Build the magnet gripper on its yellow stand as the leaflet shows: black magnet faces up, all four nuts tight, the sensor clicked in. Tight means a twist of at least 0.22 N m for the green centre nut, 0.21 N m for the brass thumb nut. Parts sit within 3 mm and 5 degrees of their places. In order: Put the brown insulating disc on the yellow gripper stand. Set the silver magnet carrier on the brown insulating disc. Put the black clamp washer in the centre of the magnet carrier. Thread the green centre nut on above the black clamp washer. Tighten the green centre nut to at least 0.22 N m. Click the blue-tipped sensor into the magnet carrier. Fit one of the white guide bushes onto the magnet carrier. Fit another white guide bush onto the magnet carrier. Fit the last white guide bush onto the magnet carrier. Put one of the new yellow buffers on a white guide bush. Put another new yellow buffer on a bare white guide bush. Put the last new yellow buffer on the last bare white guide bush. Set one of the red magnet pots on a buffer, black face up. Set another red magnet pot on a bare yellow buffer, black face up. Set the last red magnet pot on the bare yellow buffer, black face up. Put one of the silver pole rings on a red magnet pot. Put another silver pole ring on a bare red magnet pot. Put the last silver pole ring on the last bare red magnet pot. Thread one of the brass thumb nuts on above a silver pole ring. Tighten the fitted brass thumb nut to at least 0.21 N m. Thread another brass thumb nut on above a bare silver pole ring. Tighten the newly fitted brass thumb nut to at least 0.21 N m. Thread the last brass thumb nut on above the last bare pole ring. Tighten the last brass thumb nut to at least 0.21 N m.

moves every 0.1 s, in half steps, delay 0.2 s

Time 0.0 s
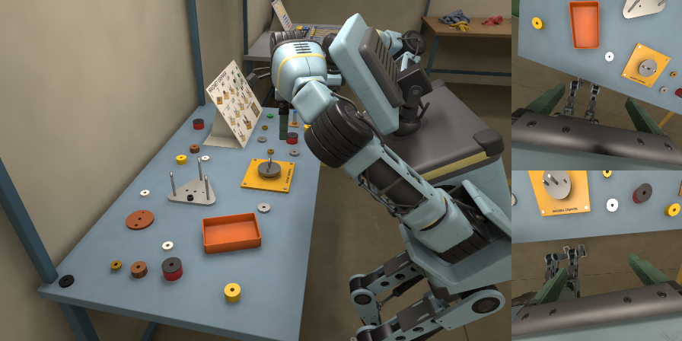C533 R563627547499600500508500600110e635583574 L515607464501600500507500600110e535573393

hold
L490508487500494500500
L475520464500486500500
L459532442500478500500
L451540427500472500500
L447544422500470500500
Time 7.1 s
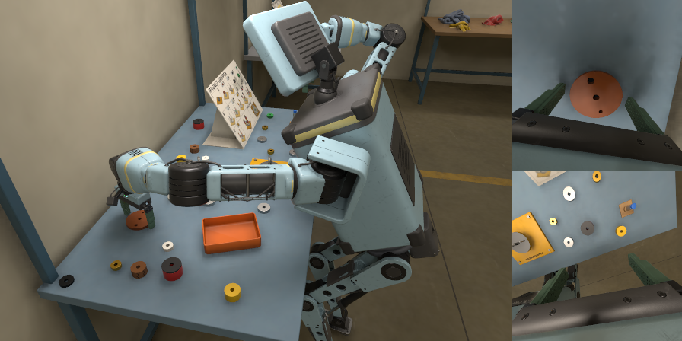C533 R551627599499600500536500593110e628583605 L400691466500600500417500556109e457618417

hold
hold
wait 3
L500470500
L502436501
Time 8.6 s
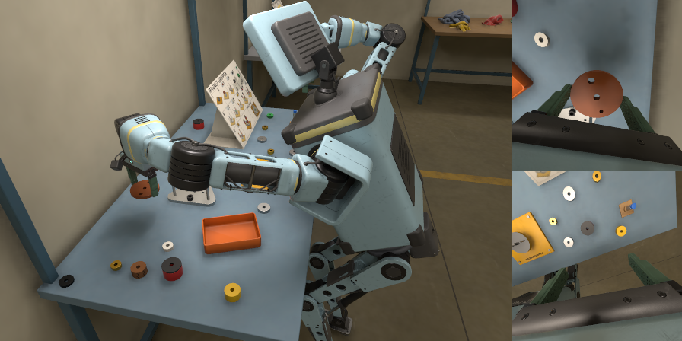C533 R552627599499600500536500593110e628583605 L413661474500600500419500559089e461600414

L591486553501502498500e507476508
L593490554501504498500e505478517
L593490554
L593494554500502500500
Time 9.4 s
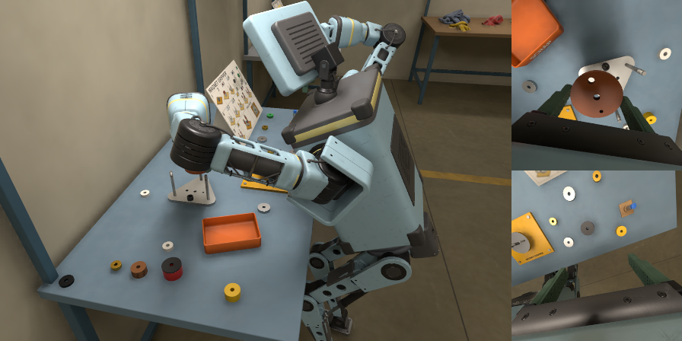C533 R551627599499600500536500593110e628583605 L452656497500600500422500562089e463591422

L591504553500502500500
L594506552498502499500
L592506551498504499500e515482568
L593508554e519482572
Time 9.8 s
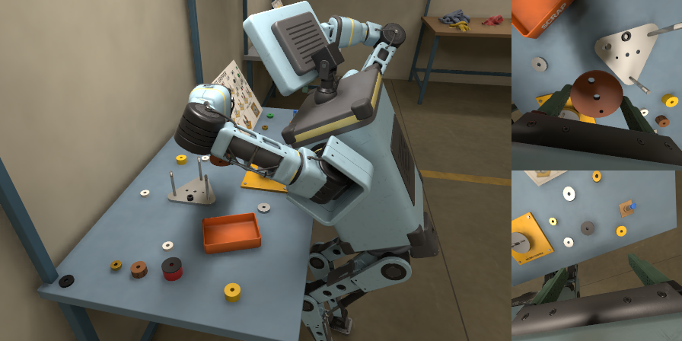C533 R551627599499600501536500593110e628582605 L472656509500600500423500564089e465587435

L591510553501502498500e522486574
L591510553503502500500
L590512551
L584518549500502500500
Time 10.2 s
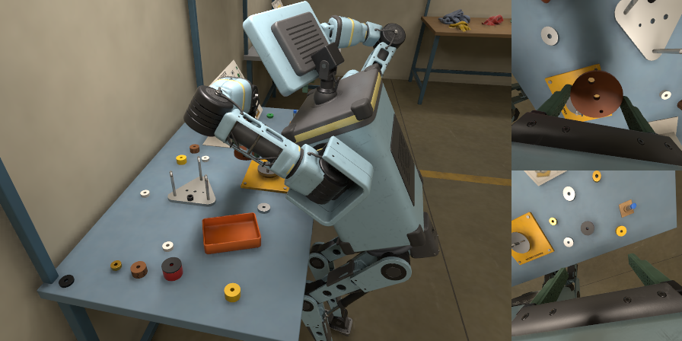C533 R551627599499600501536500593110e628582605 L492658520500600500424500565089e470583452

L558528533
L530534517501502498500
L509522505
L500508500
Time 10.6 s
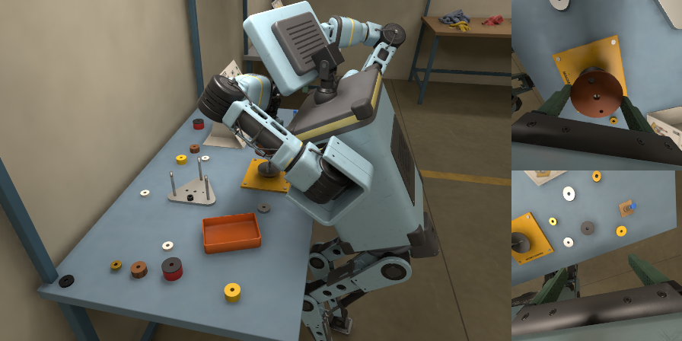C533 R552627599499600501536500593110e628582605 L507662529500600500425500566089e474584463

hold
hold
hold
hold
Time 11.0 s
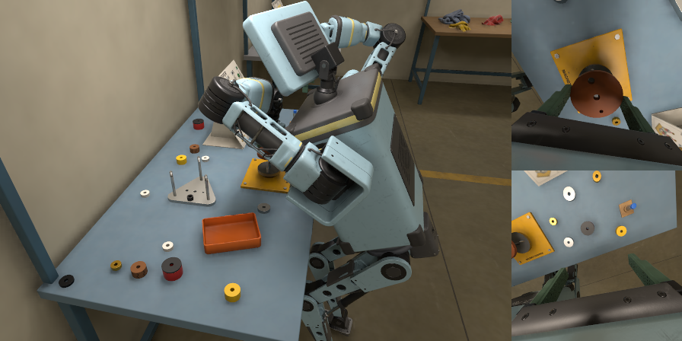C533 R551627599499600500536500593110e628583605 L508665529500600500425500566089e474585465

hold
L502506501
L503514500
L503516500497500500500
L502514501
L502510501
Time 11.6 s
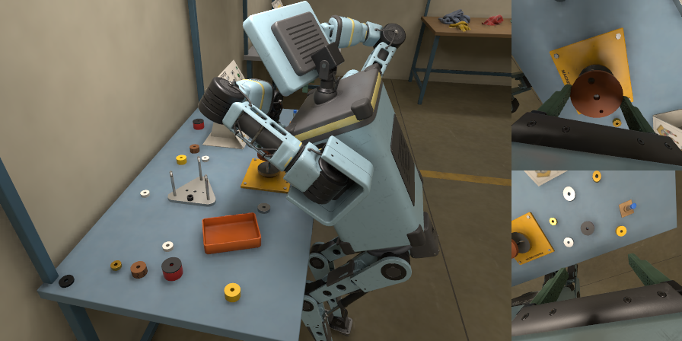C533 R551627599499600500536500593110e628583605 L509668529500600500425500566089e474586466

L500510500
hold
hold
hold
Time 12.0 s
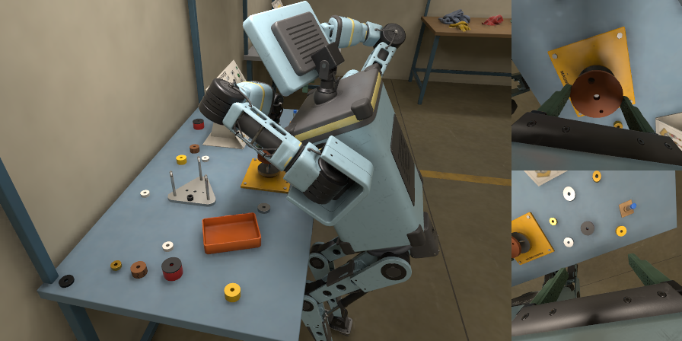C533 R551627599499600500536500593110e628583605 L509670530500600499425501566089e474587467

L500512500e503498503
L500522500
L500524500
L500520500
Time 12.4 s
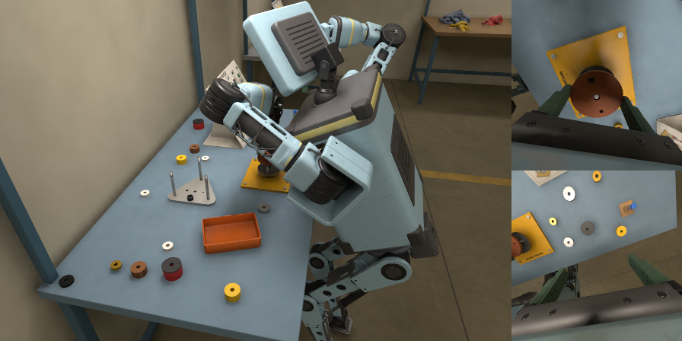C533 R551627599499600500536500593110e628583605 L509672530500600499425501566089e474587467

L500524500
L500528500
L500526500
L500520500
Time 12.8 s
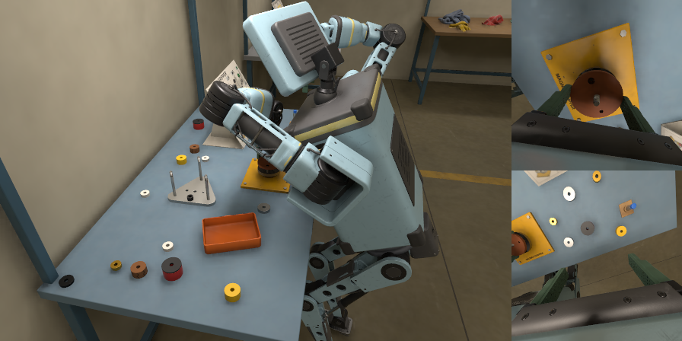C533 R551626599499600501536500593110e628583605 L509677530500600499425501566089e474590469

L500512500
hold
hold
L500500500500500500513
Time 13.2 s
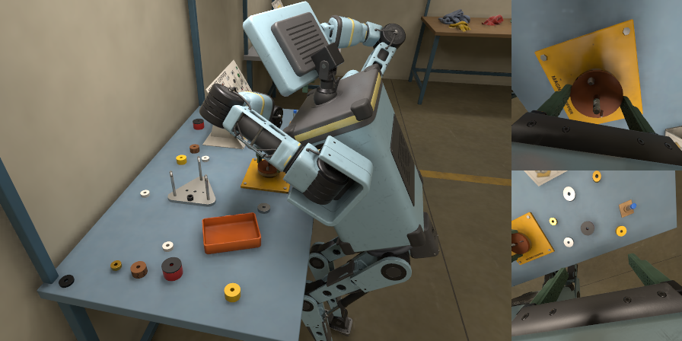C533 R551626599499600501536500593110e628583605 L509680530500600500425500566089e474592470

hold
hold
hold
hold
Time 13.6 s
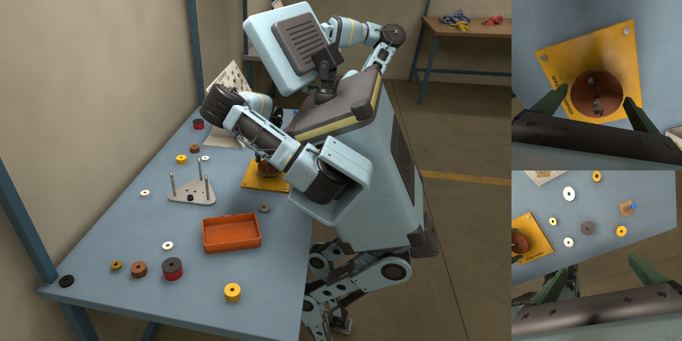C533 R551627599499600500536500593110e628583605 L509680530500600500425500566102e474592470

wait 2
R499500502499500502500
R496502502496500505500
R492502504494500508500
R489502507491500511500e503530518
R485504509487500513500e502542527
R480506509486500514500e500548528
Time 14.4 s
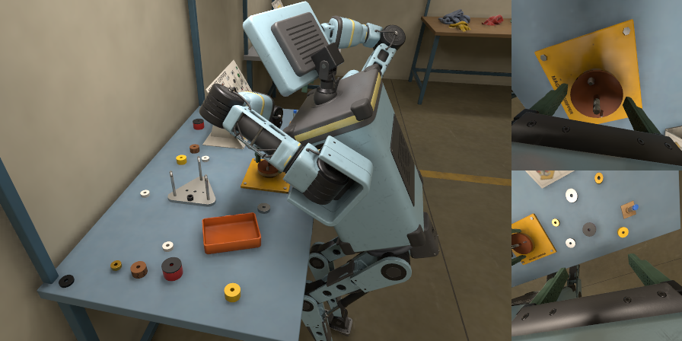C533 R550627600495600497536505593110e629587607 L509680530500600500425500566102e474592470

R474506507483500517500e496554530
R469506506482498519500e494560533
R462506506481496521500e484566539
R455506505481494521500e473568540
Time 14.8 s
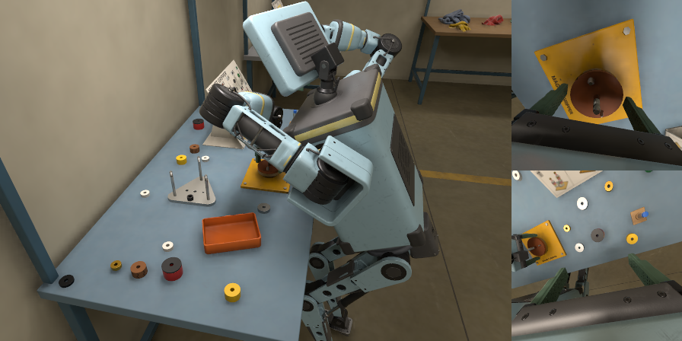C533 R546628601483597485534520592110e628598614 L509680530500600500425500566102e474592470

R449504500481492521500e463568540 L500502500
R441502494479490519500e453564539
R435498489479486519500e440560539
R428494481482484519500e432554537
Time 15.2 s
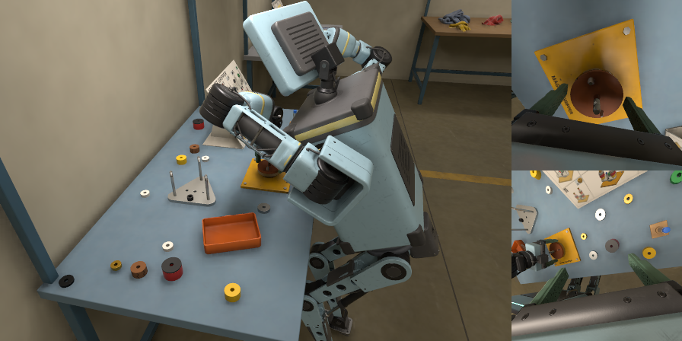C533 R537629602471592472527536589110e623610621 L509681530500600500425500566102e474592470

R424490473485484516500e420546533
R422490466487482513500e409536530
R421498465491484505500e403522522 Le502498501
R422514466495488493500e397510517
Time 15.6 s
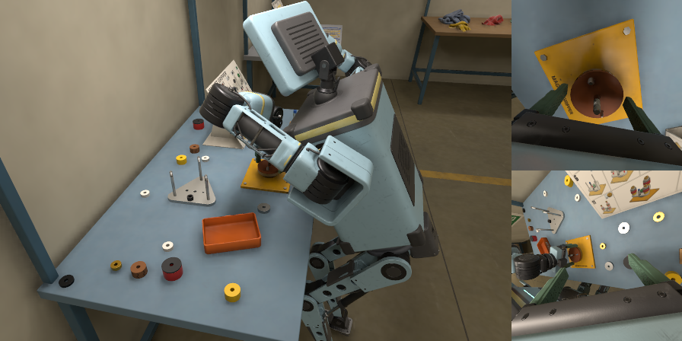C533 R522628598464582456511551585110e608621629 L509681530500600500425500566102e474592470

R425524466503492484500e392500511
R429528467509496479500e395492503
R435528466513498480500e401484495
R439524464516498480500e406474489
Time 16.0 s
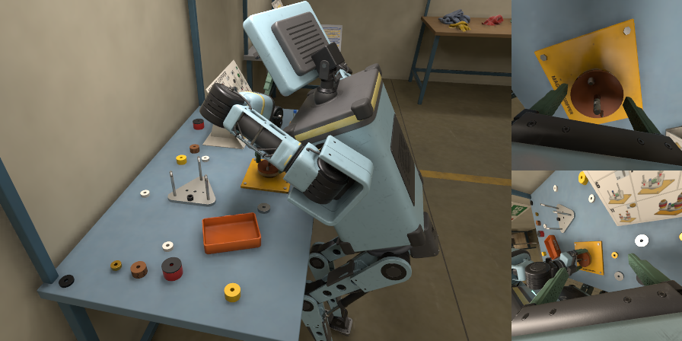C533 R505630591472581449504554584110e586625632 L509681530500600499425500566102e474591470

R445520463521498481500e411462483
R449520467524500483500e418462478
R453516472527500486500e424460473 Le500500500
R459512477528502487500e434456470
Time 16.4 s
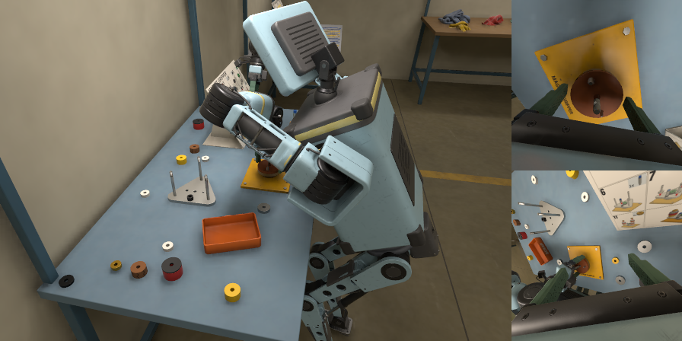C533 R490636582488591462511540591110e560617628 L509681530500600499425500566102e474591470

R465508482527504488500e443460469
R470504486525504492500e453460470
R475504490525504494500e460462470
R479500494522504495500e470464473
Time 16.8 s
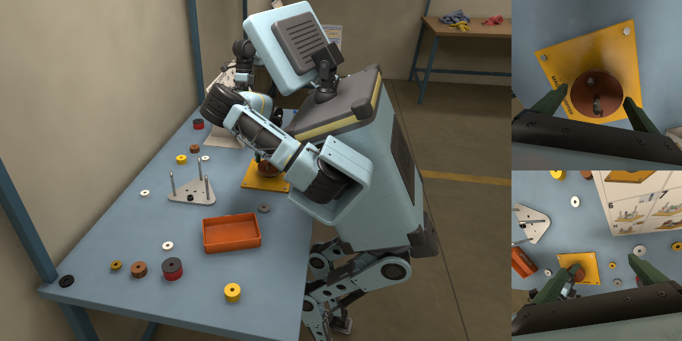C533 R482638577497598481516520597110e547608621 L509681530500600499425500566102e474591470

R484500495518504497500e475472477
R488498496514502498500e481480482
R493498499511502499500e487486487
R496498502
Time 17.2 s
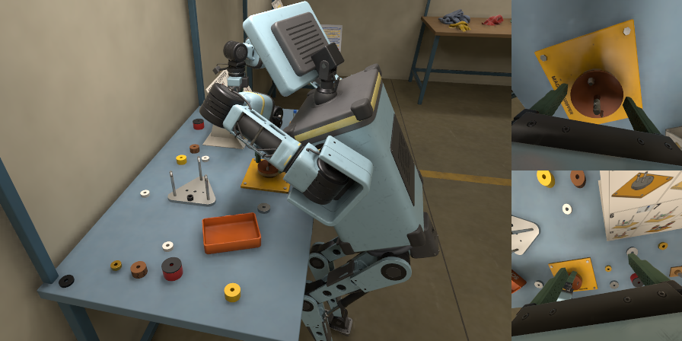C533 R478638576500600496519504598110e541602616 L509680529500600500425500566102e474591470

R497500500
hold
hold
hold
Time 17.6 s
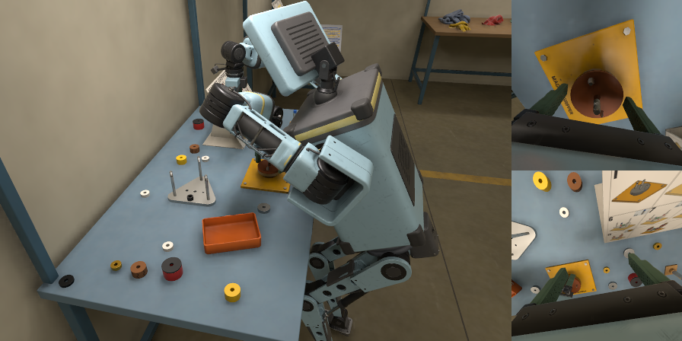C533 R477638576500600500520500598110e540601615 L509681530500600500425500566102e474591470

L500468500
L497438497
L481428485
L461438472500500500460
L437464454500500500460
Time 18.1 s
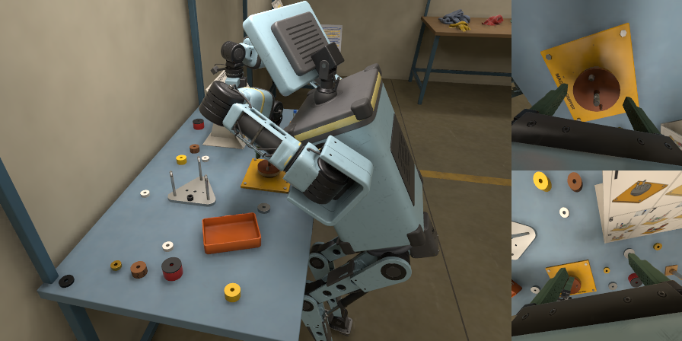C533 R477638576500600500520500598110e540601615 L508674529500600500425500566102e474589468

R497500495500500500460 L419490441500500500465e469500417
R484500475500500500460 L414504434e470506412
R472500452502500501460 L414504431e474510410
R459502429503500500460 L414504431e479514411
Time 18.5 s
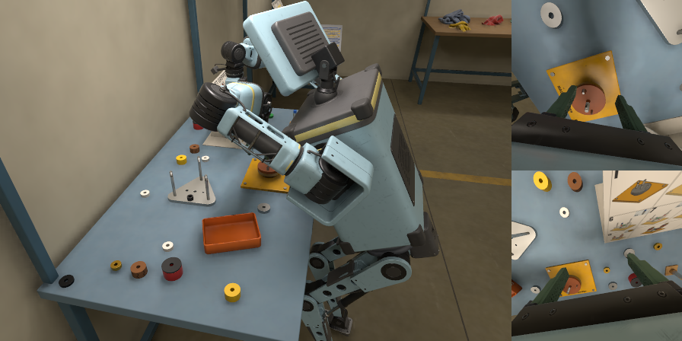C533 R477638575500600499520501598100e540601615 L496666520500600500425500566064e469586452

R451508417501500498460 L413504430e483518412
R448514412500500500473 L414504428e489518414
R449520413 L418504429
R451524414 L418502429
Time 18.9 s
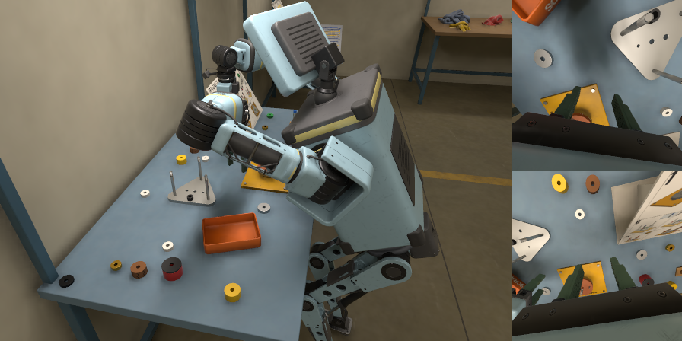C533 R468639561500600500520499598043e529599606 L477666505500600500425500566058e464589432

R452528416e447508429 L418502427
R451536417e452512428 L418504427
R453540418e455516425 L421504426
R454546423e457520422 L420504423
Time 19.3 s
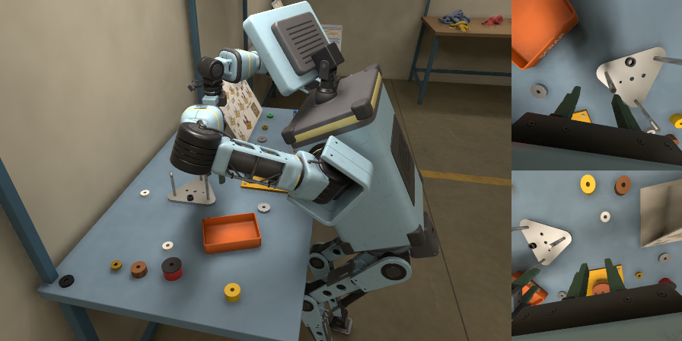C533 R456645540500600500520500598030e514601586 L457667487500600500425500566058e464595410

R456548427 L420502423
R465542438 L422504422e513518452
R475532457 L423502423e513516459
R486518479 L423502423e512518463
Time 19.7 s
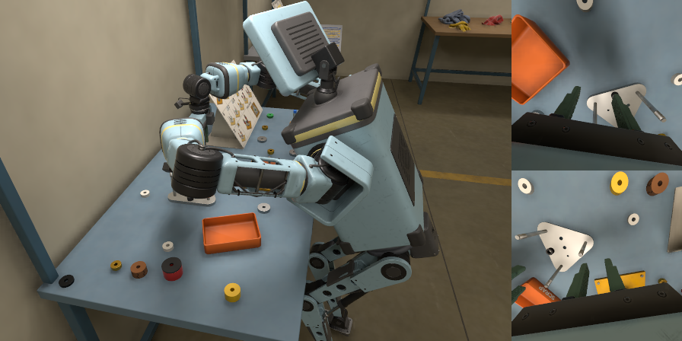C533 R447655523501600500520500598030e506606570 L440668470500600500425500566058e467600398

L424504422e511520468
L424504419e509514476
L427502418
L429502420
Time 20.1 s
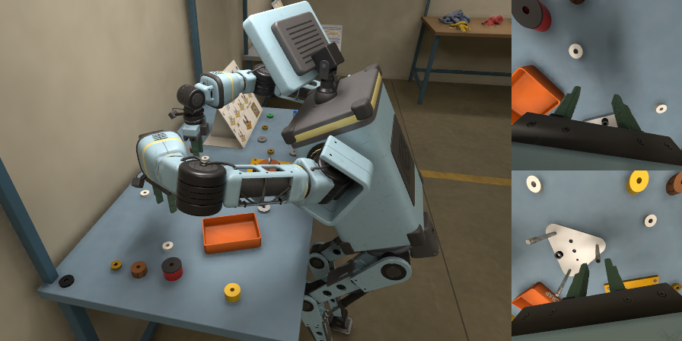C533 R444658519500600500520500598030e504608567 L423669453501600500425500566058e469604391

L428502417
R500500500500498500500 L428504417
L428504417
L431504417e487510516
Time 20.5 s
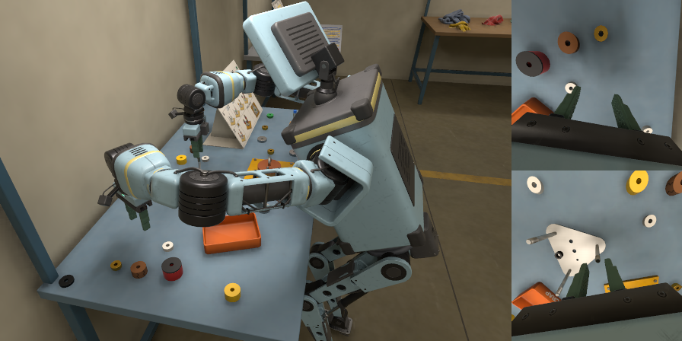C533 R444658519500600500520500598030e504608567 L408670434500600500425500566058e469607389

L434502419e483508525
L444502432
L459504449
L477500474
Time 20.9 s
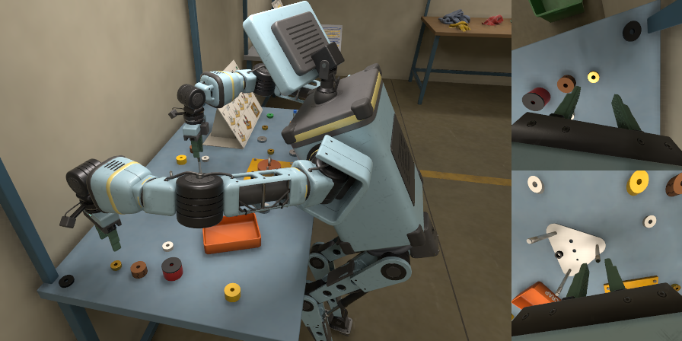C533 R444658519500600500519500598030e504608567 L394670416501600501425500566058e466610393

hold
hold
hold
R497518503
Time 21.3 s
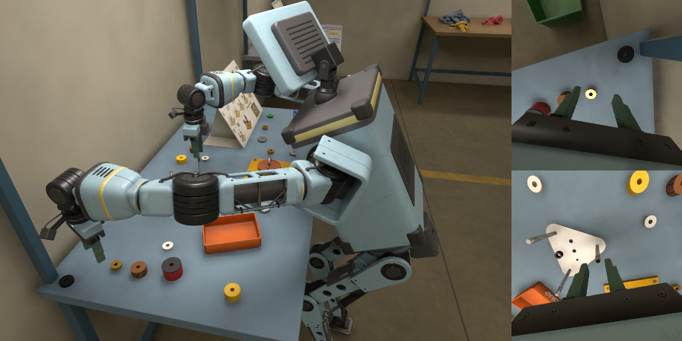C533 R444658519500600500519500598030e504608567 L390671411500600500425500566058e465611395

R496538505500502500500
R499550504
R502552501
R500554500
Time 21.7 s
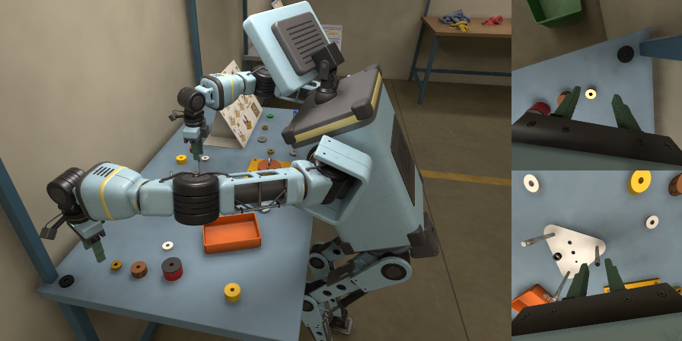C533 R444663520500600500520500598030e504611568 L390671411500600500425500566058e465611395

R500552500
R500546500
R500536500e500514503
R501522498e500504500
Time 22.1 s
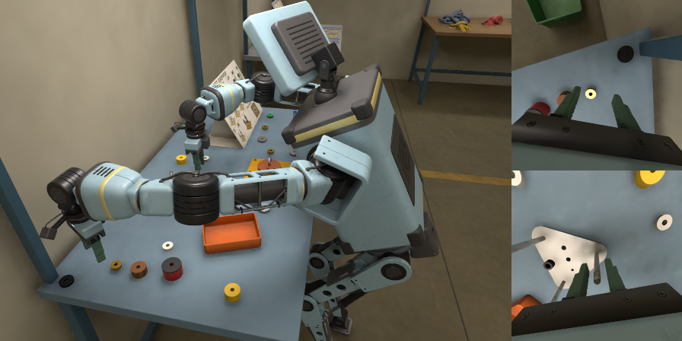C533 R444674520500600500520500598030e503616568 L390671411500600500425500566058e465611395

hold
R500500500
R500502500500502500470
hold
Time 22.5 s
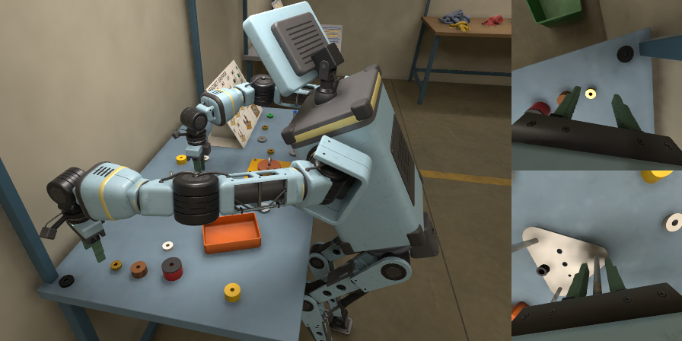C533 R444679520500600500520500598030e503618568 L390670411500600500425500566058e465611395

hold
hold
hold
hold
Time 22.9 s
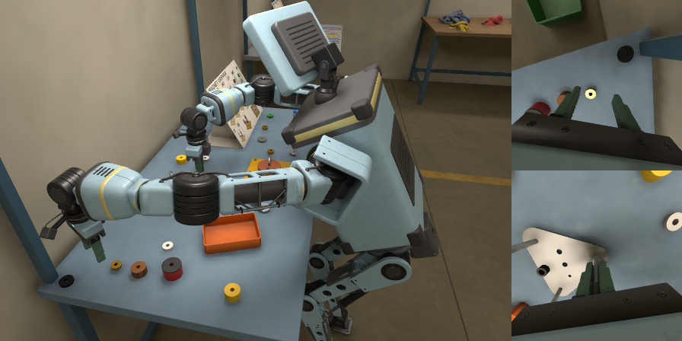C533 R444679520500600500521500598010e503618569 L390671411500600500425500566058e465611395

R502480501502490501500 L493504497497508503500
R506462502502482501500 L484510495492516507500
R514452501497472500500 L478512492490524510500
R526450506496466499500 L473514489490528512500
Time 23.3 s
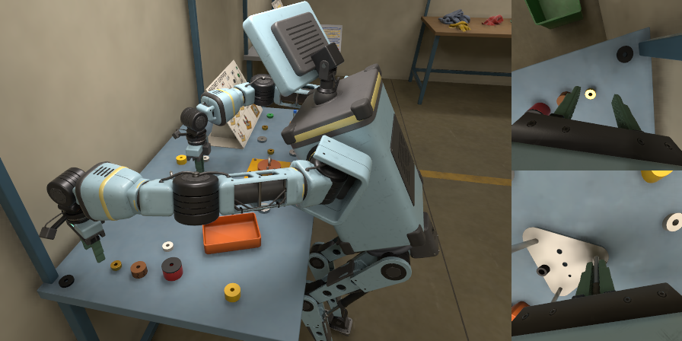C533 R444677521500600502516498599010e503616569 L388671411498600499428500569058e464612396

R535452510497462500500 L472514490489530514500
R538456510497462500500 L471514492490530515500
R538460510496462499500e518476538 L471514492490530515500
R539462508496464499500e518476535 L469514491493530515500
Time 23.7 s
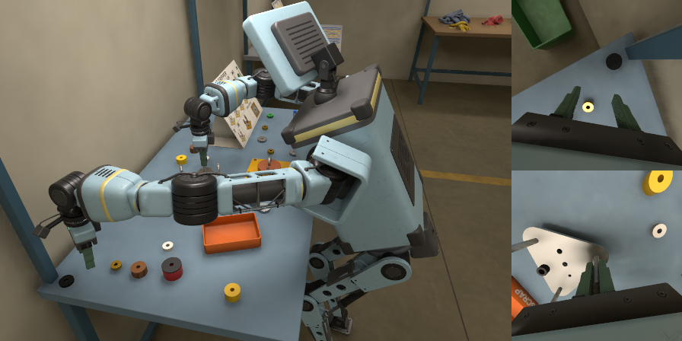C533 R449669522500600502493498600010e505613573 L383674409490599493441500581058e464613397

R541462510496464499500 L469516493493530515500
R542466511497462497500 L471516492493530518500
R542468511497462497500 L471514495493530518500
R544470509497462500500 L469512493495530516500
